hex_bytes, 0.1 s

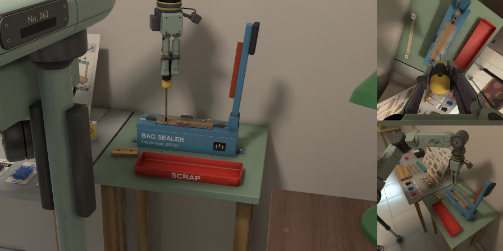R -44 403 1263, -1 100 1, 29 1 -96, 30. Base. Camera 642, 1 41 91, 100 -3 0

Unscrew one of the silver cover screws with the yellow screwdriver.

8017F47FF8057E8565FFC800800800
